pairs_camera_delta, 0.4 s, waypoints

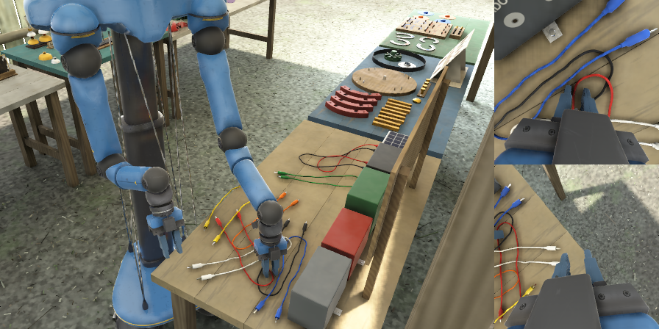R -222 257 1258, 17 96 24, -86 26 -43, 30. L 75 347 1373, 2 90 43, -95 16 -27, 22. Base. Camera 1079, 4 -82 -57

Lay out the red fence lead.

R: position x=+0 y=-1 z=+1 | L: position x=+0 y=+1 z=+1 rotation rx=-0.1 ry=+0.0 rz=+0.0 grip=-20 | base forward=+0 left=+0 turn_left=+0.0
